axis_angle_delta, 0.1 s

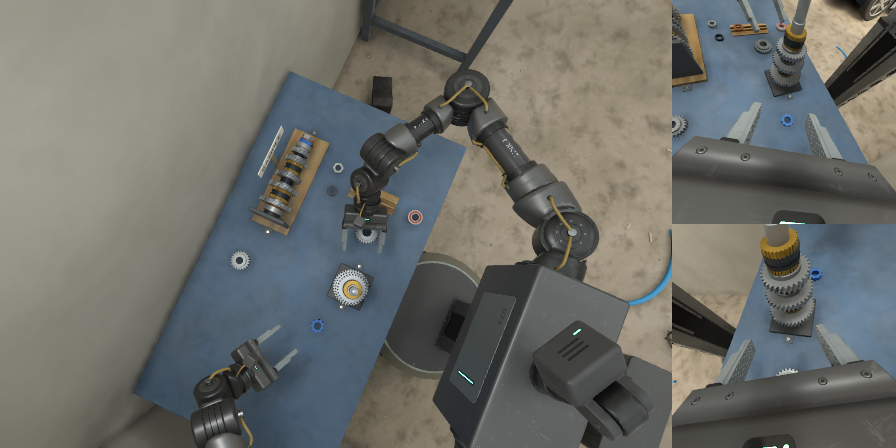R 426 -98 133, -26 72 -64, 94 34 0, 86. L 512 203 208, -38 -66 -64, -87 50 0, 62. Camera 467 -16 1231, 5 -10 -99, -91 -41 0

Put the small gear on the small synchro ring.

right position: 0.0 -3.5 -4.6; rotation: -0.06 0.01 -1.00 0.5
left position: 0.0 0.0 0.0
